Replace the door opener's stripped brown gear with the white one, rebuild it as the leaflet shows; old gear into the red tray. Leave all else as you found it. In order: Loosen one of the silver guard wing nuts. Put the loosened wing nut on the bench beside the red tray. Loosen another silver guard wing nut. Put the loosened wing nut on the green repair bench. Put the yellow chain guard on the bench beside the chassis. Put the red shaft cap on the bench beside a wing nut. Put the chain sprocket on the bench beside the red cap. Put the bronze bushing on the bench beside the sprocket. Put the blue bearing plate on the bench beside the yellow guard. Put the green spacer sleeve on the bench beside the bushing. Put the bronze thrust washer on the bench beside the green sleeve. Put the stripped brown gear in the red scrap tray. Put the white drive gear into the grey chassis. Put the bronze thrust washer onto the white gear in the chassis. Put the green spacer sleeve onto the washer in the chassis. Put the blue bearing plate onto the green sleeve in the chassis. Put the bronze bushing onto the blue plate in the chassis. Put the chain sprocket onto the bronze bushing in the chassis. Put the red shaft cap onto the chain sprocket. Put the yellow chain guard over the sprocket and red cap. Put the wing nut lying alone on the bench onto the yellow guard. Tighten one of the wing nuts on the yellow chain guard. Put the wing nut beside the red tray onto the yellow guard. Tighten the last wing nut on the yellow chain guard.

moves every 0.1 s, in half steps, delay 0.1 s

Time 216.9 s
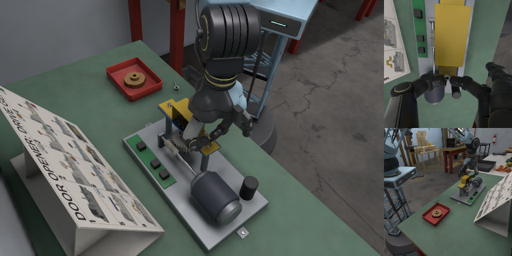C548 R520630360500600500579500561008t500482658i530595676m500513660r470595676e507504459

R500508500
R500506500
R500502500498500499500
R500500500500500500500
hold
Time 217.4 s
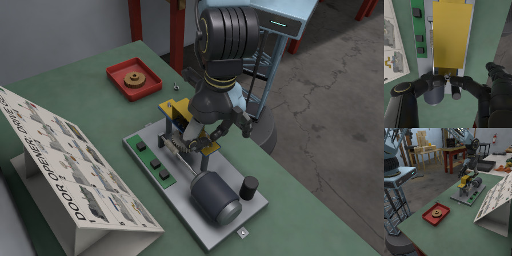C548 R520631360500600499579500561008t500482658i530595676m500513660r470595676e506504459

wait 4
R500502498t500504498m500494497
Rt500501500m500499500
Rt500499500m500501500
hold
Rt500498500m500501500
R498502500t500498500m500502500
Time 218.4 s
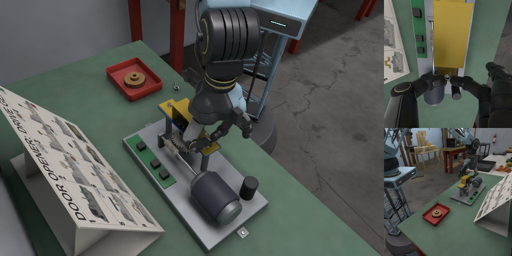C548 R520631360500600500579500561009t500482658i530595676m500514660r470595676e506504459

Rt500495500m500505500
R500502500498500500500t500492500i500515492m500511500r500515492
R502502501t500490501i500517491m500513500r500520489
R505502503497500503500t500489502i500520487m500511500r500519488
R505504503495500505500t500489501i500515489m500510500r500515489
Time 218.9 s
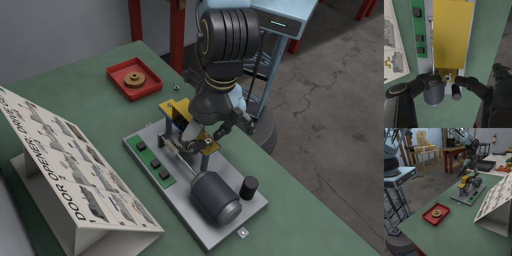C548 R520632360499600499579501561030t500473658i530609669m500526660r470611668e506504459

R505504503492500508500t500488505i500512491m500510505r500511492
R505504505492500510500t500488510i500508494m500511510r500507494
R505502505492500510500t500488514m500511513r500503497
R505506505492500510500t500490512i500501499m500509512r500502498
R505504503492500510500m500505508r500505496
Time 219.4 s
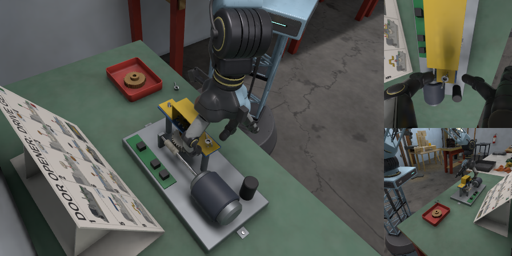C548 R521633361492599493578511561066t500455671i530624658m500544672r470621661e511500460

R505500505492500510500t500498503
R506498507492500510500i500502498r500502498
R508498506492500510500
R508498506492500510500
R510498506492500510500i500503497
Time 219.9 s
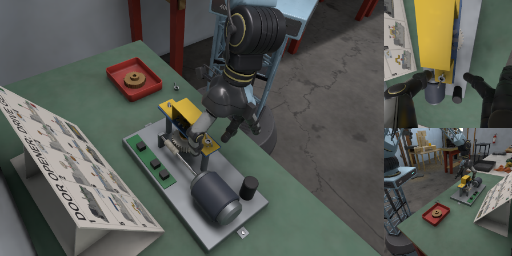C548 R522633362483598486577522560073t500450676i530622659m500547678r470624657e518495461

R508498508492500510500
R508498506492500510500
R508500506492500510500
R507498504494500508500
R504500507497500505500
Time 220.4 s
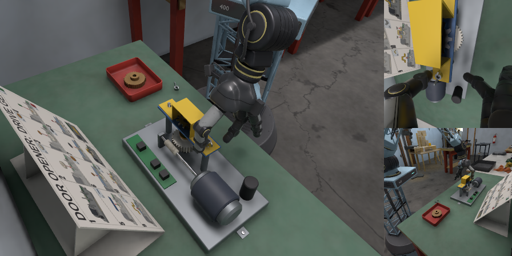C548 R524633363475595480575532558072t500451676i530622659m500547678r470624657e526491462

R498498517499500502500
R495500530
R501500537
R511500536
R524500529
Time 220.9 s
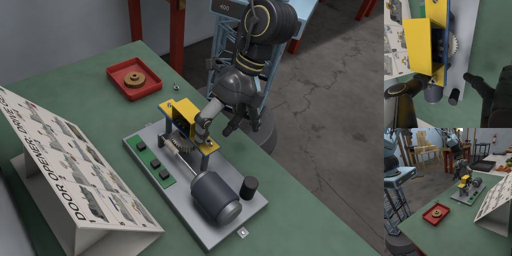C548 R524633369473594478574534557073t500451676i530622659m500547678r470624657e530488465

R534500522
R539500509t500503500
R540500496
R529500493t500504500
hold
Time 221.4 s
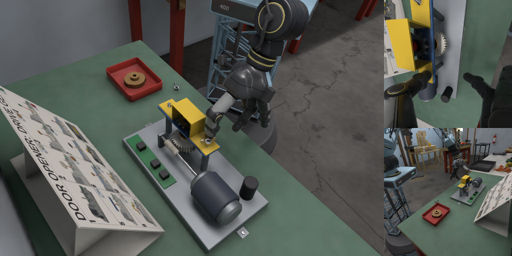C548 R532633373473594479575534557074t500450676i530622659m500547678r470624657e534485467

Rt500501500
hold
Rt500499500
hold
R502500493
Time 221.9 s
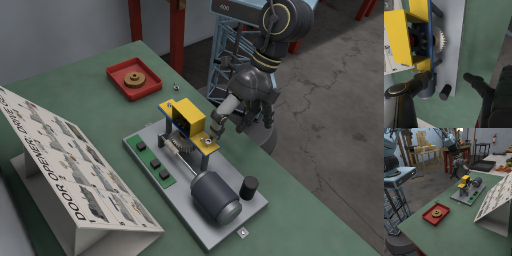C548 R533633372473594479574534558072t500452676i530622659m500547678r470624657e534486466

R512500481
R513500470
R507500461
R489500464
R475498467
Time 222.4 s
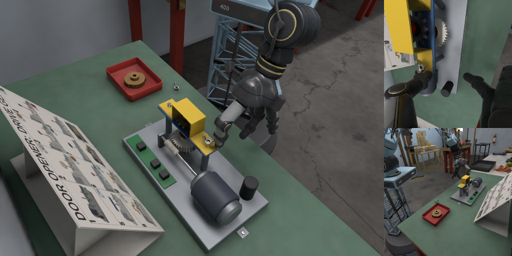C548 R534633366473594479574534557071t500452676i530622659m500547678r470624657e534488463

R468500477t500498500
R462500487t500497500
R461500501
R465500515t500497500
R474500527t500497500
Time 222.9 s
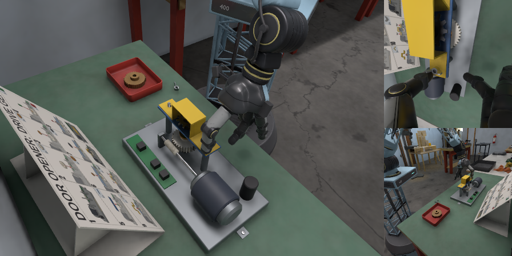C548 R526633362473594479574534558071t500452676i530622659m500547678r470624657e530490461

R484500535
R499500539
R513500538
R526500531
R534500522t500503500
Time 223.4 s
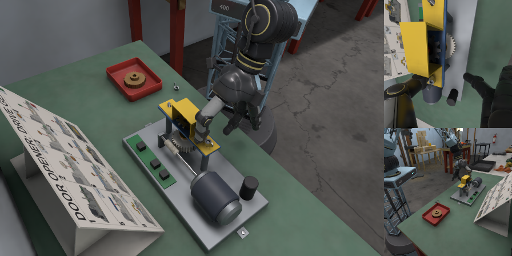C548 R525633371473594478574534558076t500448676i530622659m500547678r470624657e531487466

R539500509
R542500496t500505500
R538500480t500505500
R533500465t500505500
R515500461
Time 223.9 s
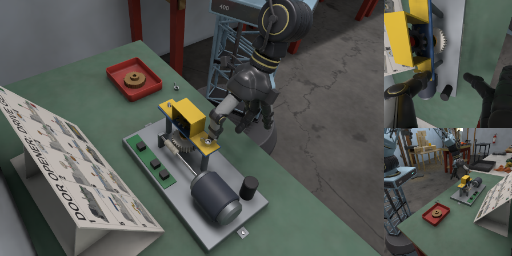C548 R533633371473594479575534557072t500451676i530622659m500547678r470624657e535486466

R496498460t500500501
R483500465t500498500e479518482
R472500470
R463500482t500496500
R460500495
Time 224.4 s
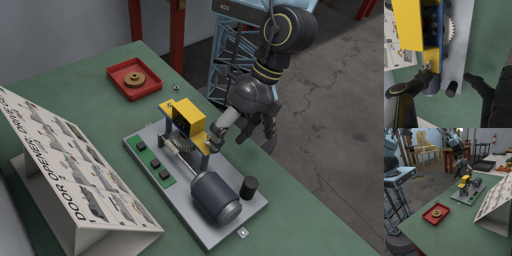C548 R531633362473594479574534558069t500454676i530622659m500547678r470624657e532490461

R463500509t500495500
R468500520
R479500532t500496500
R491500539
R506500540
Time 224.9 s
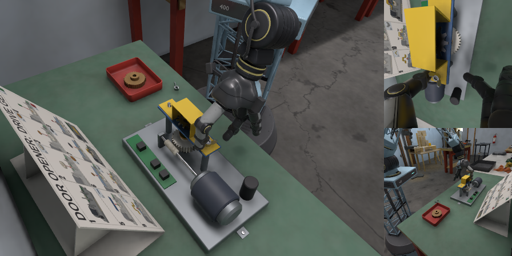C548 R524633366473594479574534558075t500449676i530622659m500547678r470624657e529489463

R519500535
R523500525t500502500
Rt500504500
R505500503t500505500
Rt500506500
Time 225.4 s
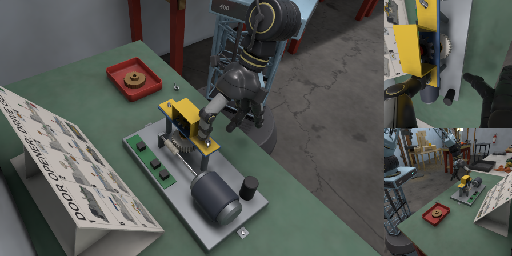C548 R527633373473594479574534557077t500447676i530622659m500547678r470624657e532486467

hold
R509500502t500506500
R523500503
R537500499t500505500
R540498488
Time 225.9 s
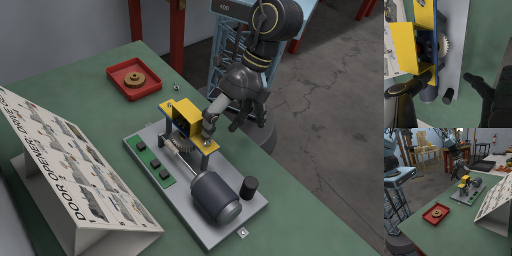C548 R529634373473594479575534557073t500451676i530622659m500547678r470624657e533486467

R531498476
R519500467
R506500464
R491500463t500498500
R476500469t500497500
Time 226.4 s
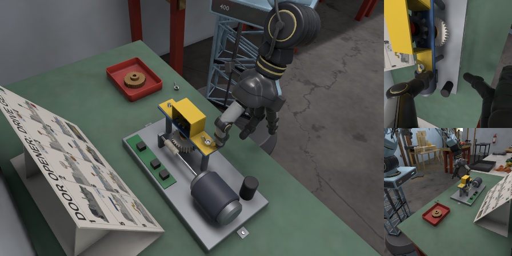C548 R535633366473594479574534557068t500456676i530622659m500547678r470624657e534488463

R465500476t500496500
R462500487t500495500
R461500501t500495500
R466500514t500495500
R471500526t500495500
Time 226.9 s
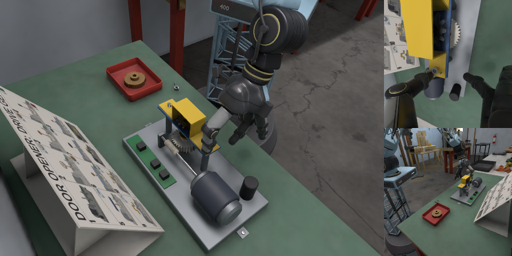C548 R527633363473594479574534558071t500453676i530622659m500547678r470624657e530490461

R484500535t500496500
R497500540
R511500538
R525500533t500501500
R534500522t500503500
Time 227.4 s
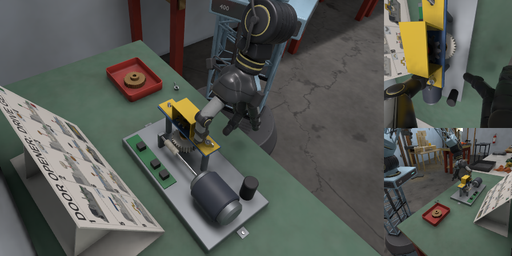C548 R525634371473594478574534558077t500447676i530622659m500547678r470624657e531487466

R541500508t500504500
R540500496t500505500e510502491
R536498481t500506500e504508484
R531498466t500506500e501514479
R521500458t500504500e498518476
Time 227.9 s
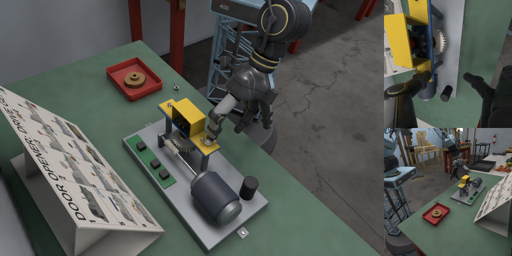C548 R533633371473594479575534556073t500451676i530622659m500547678r470624657e534486466

R499500461t500501500
R481500465t500499500
R471500472t500497500
R465500482
R461500493t500495501
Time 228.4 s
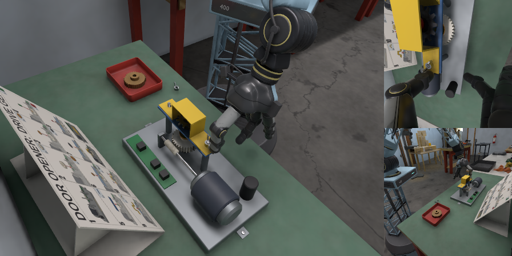C548 R531634363473594479574534558069t500454675i530622659m500547678r470624657e532490461

R463500507
R468500520
R477500532t500496500
R491500537
R505500538
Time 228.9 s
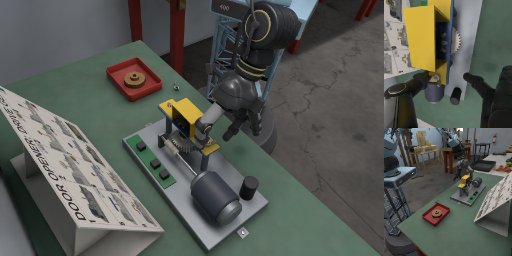C548 R524634366473594479574534558074t500449676i530622659m500547678r470624657e529489463

R512500532t500501500
R511500518
Rt500504500
hold
Rt500505499
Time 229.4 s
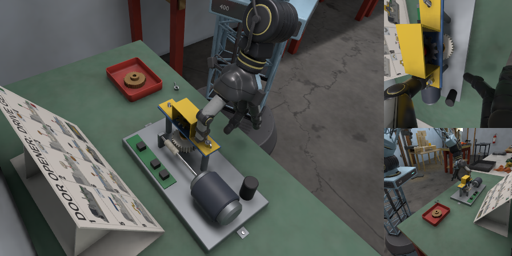C548 R525634371473594479574534557076t500447676i530622659m500547678r470624657e531486466

R502500501t500506499
R505500505t500506499
R510500508t500506500
R512500507
R512500505t500505500
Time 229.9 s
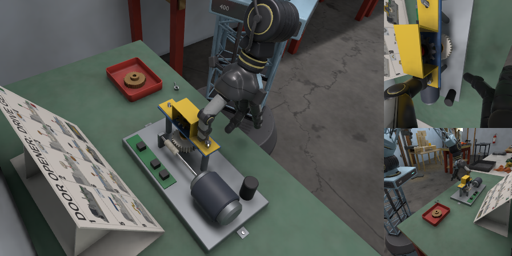C548 R526634372473594479574534557073t500451676i530622659m500547678r470624657e531486467

R512498505
R514498505
R515498502
R516500500
R516500498
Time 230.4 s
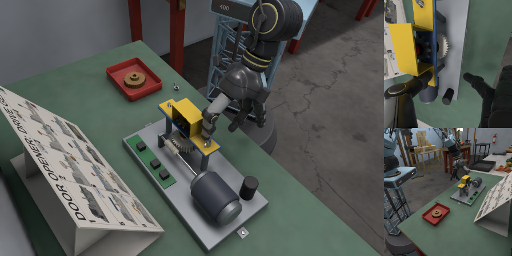C548 R528634373473594479575534557072t500451676i530622659m500547678r470624657e533486467

R516498498
R500500500500500500500
hold
hold
hold
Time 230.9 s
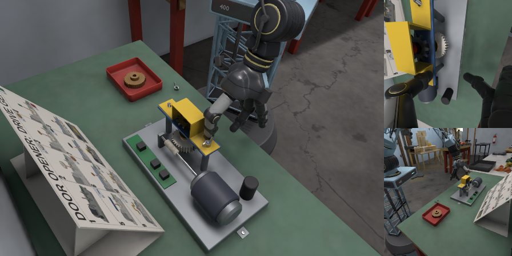C548 R529634373473594479575534557070t500454676i530622659m500547678r470624657e533486467

Rt500501500
R500498500
R500498500500498500500t500499500
R498498500
R494496499
R494488499t500498500
R496478501
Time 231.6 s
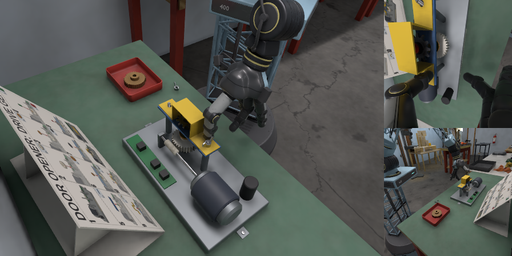C548 R529633373473594479574534558070t500453676i530622659m500547678r470624657e533485467

R499470502
R498468500
R500478500
hold
hold
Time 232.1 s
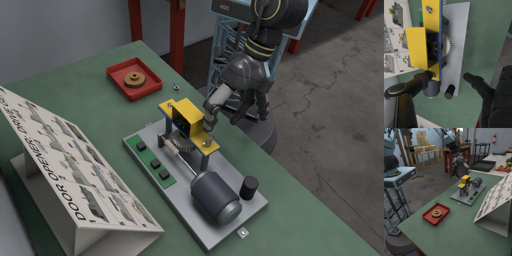C548 R528627373473594479574534558072t500452676i530622659m500547678r470624657e533483471

R500500500
Rt500500499i500502498m500499499
R500484500t500504494m500496494
R500464500501500498500t500507488m500493489
R497436505505500495500t500509485i500503497m500491486
R493414512506500492500t500510487m500491488
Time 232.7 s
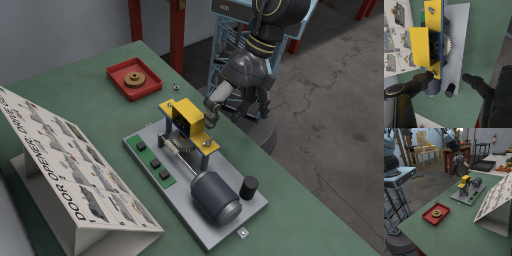C548 R529624373474594479574534558062t500456670i530621660m500541672r470624657e533482473

R481418533506500492500t500508492m500491493
R473440564508500492500m500490497
R463482585508500492500t500503499m500490499
R459516592508502492500t500503501m500495500
R459544592508502492500t500505502m500495500
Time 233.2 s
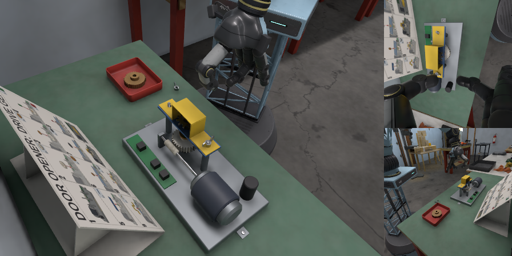C548 R524608385480597484576526559035t500468656i530621661m500526660r470624657e533474490

R460556588508500492500t500506501m500496500
R461562586506500492500t500504501
R463562583506500490500t500504500m500498500
R465562583506502492500t500504500
R465564583508500492500t500499500
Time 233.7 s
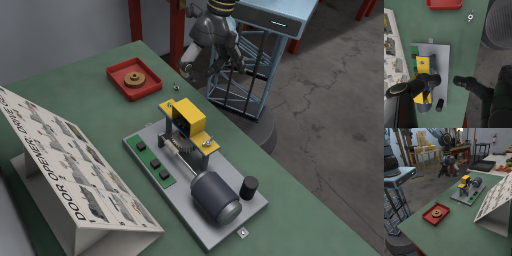C548 R514622407487599489578517560023t500474658i530621661m500521660r470624657e529473497

R465564583508500492500t500501499i500503497m500496498r500499501
R462564581506500492500t500501500i500504496m500499500r500501500
R463562583506502492500t500502499i500504496m500498499r500499500
R465562583506500492500t500502500i500506494m500502501r500500499
R466562578506500492500i500505496r500502498
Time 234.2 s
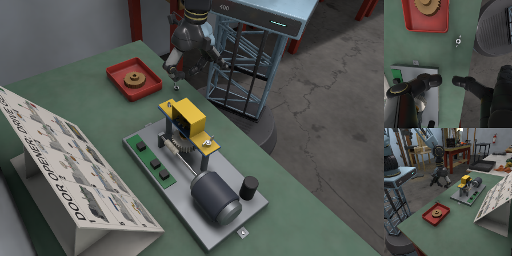C548 R505638429494600495579508561019t500476658i530620661m500518659r470624658e519476500

R467562574508500492500r500503497
R476552555i500504496r500503497
R486540534r500505496
R498524515i500501499r500505496
R501514504
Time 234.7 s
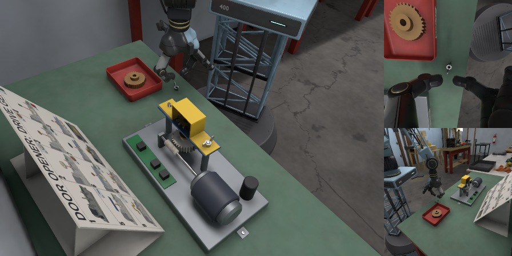C548 R498652445499600500579501561020t500477658i530624657m500520660r470620661e507482499

R500506500
hold
hold
hold
hold
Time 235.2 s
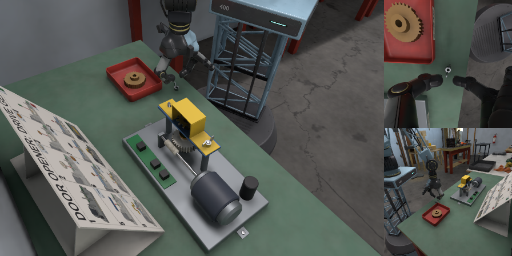C548 R498654445499600500579501561020t500477658i530625657m500520660r470625657e507482498

R502518501501506498500
R502536501501512498500
R502548500500510498500
R502542500
R500528502
R498516500
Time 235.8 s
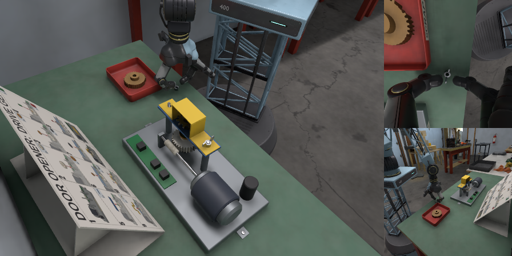C548 R499663445501600500583500556020t500477658i530625657m500520660r470625657e503487490

hold
hold
hold
Rt500503500m500497500
Rt500505500m500495500
Rm500495500
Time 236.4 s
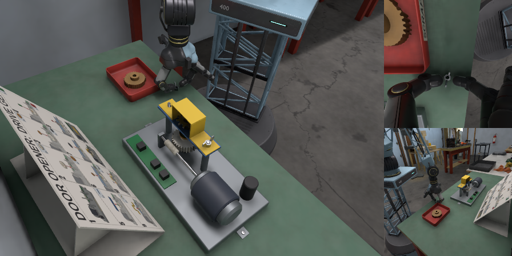C548 R499665445500600500583500556018t500478658i530625657m500520660r470625657e503488488

Rt500504500m500495500
Rt500503500m500495500
Rt500503500m500495500
Rt500500499i500499501m500498499
Rt500502498i500495504m500494496r500497503
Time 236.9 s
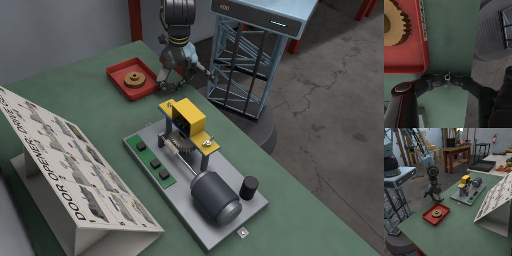C548 R499664445500600500583500556008t500482658i530625657m500514661r470625657e503488489

Rt500505496i500493506m500490494r500493506
Ri500493506m500490494r500493506
Rt500507496i500492506m500489494r500492506
Ri500492506r500492506
Ri500492506r500492506
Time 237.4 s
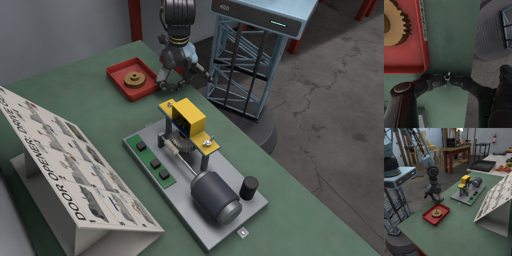C548 R499665445500600500583500556008t500482658i530617664m500513660r470617663e503488488

Ri500492505r500492505
Ri500492505r500492505
R500496500i500493504r500494504
R500488500i500493504r500493504
R502470489i500494503r500496502
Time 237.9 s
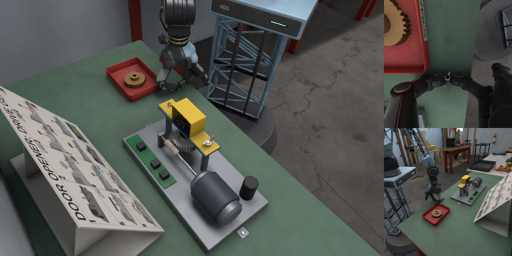C548 R499664445500600500583500556008t500482658i530604672m500513660r470605672e503488489

R499448471
R498434449500498500500i500497501r500498501
R497432429i500496501r500497501
R498436418
R497438412500496498500i500498501r500497501
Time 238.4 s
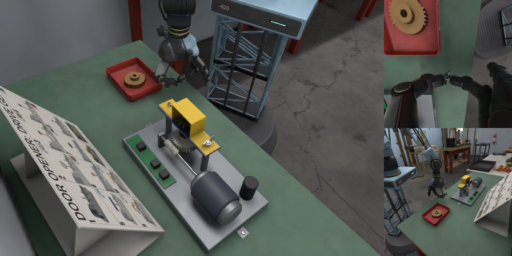C548 R498652436500600500582500557008t500482658i530597675m500513660r470599675e506483496

R497440412r500496501
R495440413500496500500
R497440412
R498440414500498500500
R498444416500496500500
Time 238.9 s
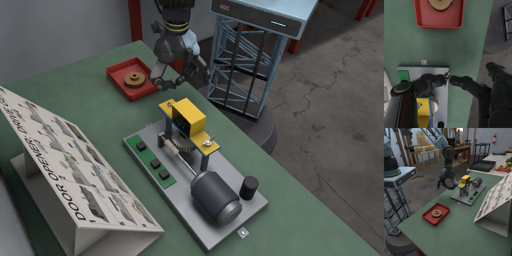C548 R497636414500600500581500559008t500482658i530595676m500513660r470594676e507484494

R499450420
R502462432
R503478452
R504494472
R503502487
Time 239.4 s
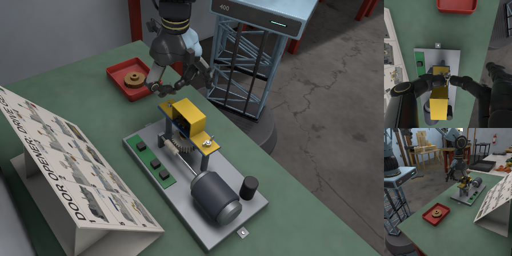C548 R497625396500600501579499561008t500482658i530595676m500513660r470594676e506486488

R501504496
R500502498498498500500
hold
hold
hold
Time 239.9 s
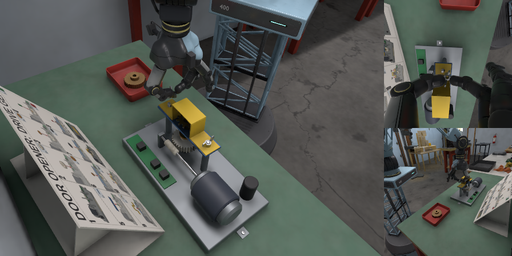C548 R498625394500600500579500561008t500482658i530595676m500513660r470594676e506487486

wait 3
R495506495
R487514489
R487520489
R490520492
R495512497
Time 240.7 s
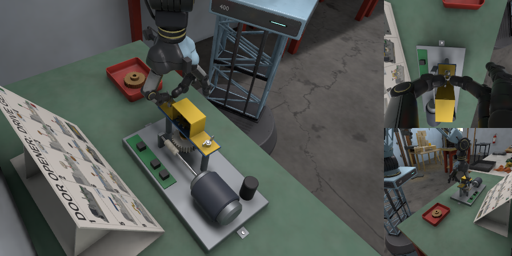C548 R496628392500600500579500561008t500482658i530595676m500513660r470594676e504489484

hold
hold
hold
hold
R500504500
R502506500
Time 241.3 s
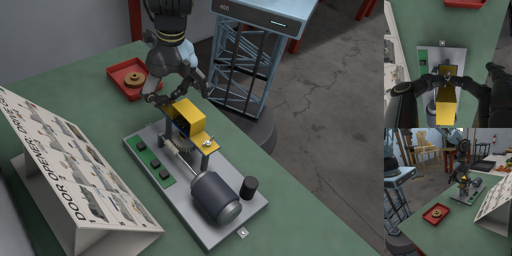C548 R495629392500600500579500561008t500482658i530595676m500513660r470594676e503490483

R502508500
R500506500
R500506500
R500506500
R500506500
